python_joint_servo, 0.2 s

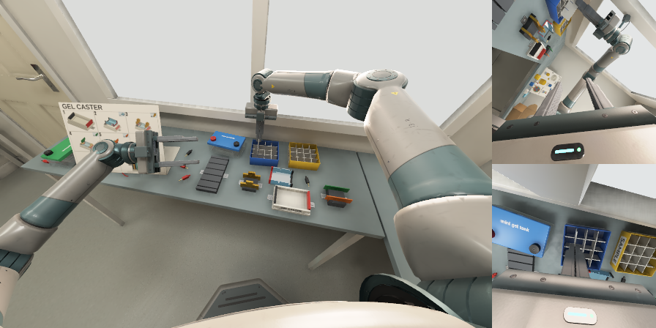R joints 94 24 -103 70 -82 80 -118, 736 -167 100, 0 1 -100, -28 -96 0, 1. L joints 40 47 -41 106 140 -56 63, 537 92 241, -9 -100 0, 70 -7 71, 60. Torso joints 655. Camera 134 -11 599, 66 -10 -74, -15 -99 0
right.servo_j([1.644, 0.415, -1.801, 1.226, -1.436, 1.399, -2.066])
right.gripper.move(0.001)
left.servo_j([0.701, 0.822, -0.709, 1.844, 2.452, -0.986, 1.104])
left.gripper.move(0.060)
torso.move(0.655)

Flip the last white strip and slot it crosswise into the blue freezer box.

right.servo_j([1.635, 0.410, -1.808, 1.224, -1.444, 1.395, -2.062])
right.gripper.move(0.000)
